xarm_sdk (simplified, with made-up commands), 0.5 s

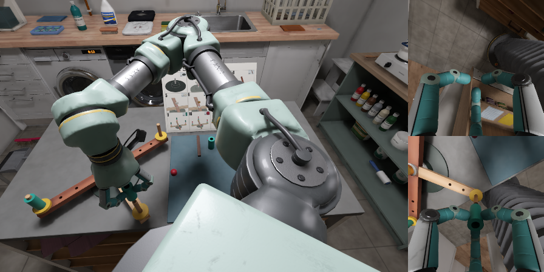R 336 -178 190, 0 0 -100, -90 44 0, 21, tips 0 -20 132, 16 8 132, -16 8 132. L 381 319 295, 0 0 -100, 3 -100 0, 22, tips 0 19 133, 17 -10 133, -16 -9 133. Base. Head -61 47. Camera 64 -69 636, 33 -59 -73, -87 -49 0
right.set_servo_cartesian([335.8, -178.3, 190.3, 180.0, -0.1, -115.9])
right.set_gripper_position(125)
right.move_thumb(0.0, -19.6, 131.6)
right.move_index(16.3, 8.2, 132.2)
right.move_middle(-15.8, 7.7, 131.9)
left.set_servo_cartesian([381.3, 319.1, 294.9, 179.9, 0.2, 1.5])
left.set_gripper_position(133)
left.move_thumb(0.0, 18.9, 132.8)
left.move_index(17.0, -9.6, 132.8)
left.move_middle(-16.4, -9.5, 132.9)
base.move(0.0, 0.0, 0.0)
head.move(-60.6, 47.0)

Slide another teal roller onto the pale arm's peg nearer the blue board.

right.set_servo_cartesian([335.8, -175.2, 156.7, 180.6, 0.0, -115.9])
right.set_gripper_position(37)
right.move_thumb(0.0, -15.5, 129.4)
right.move_index(10.6, 5.2, 128.9)
right.move_middle(-10.0, 4.7, 128.8)
left.set_servo_cartesian([381.4, 319.0, 294.9, 180.0, 0.1, 1.5])
left.set_gripper_position(134)
left.move_thumb(0.0, 19.4, 133.1)
left.move_index(16.9, -9.5, 132.7)
left.move_middle(-16.3, -10.1, 133.2)
base.move(-0.2, -0.1, 0.0)
